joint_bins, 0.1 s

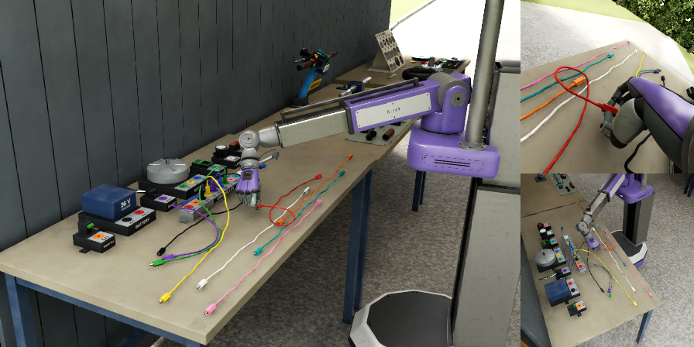R joints -24 77 212 40 -77 -74, 599 384 20, -23 -1 -97, -6 100 0, 0, tips 17 39 102, 19 60 105, 7 33 70, -8 29 63, -17 31 56. Torso joints 693. Base. Camera 110 1986 805, 27 -89 -37, -96 -29 1

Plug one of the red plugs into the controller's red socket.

128 126 129 128 129 125 1 128 127 129 128 129 130 128 128 128 128 128 128 128 128 128 128 128 128 128
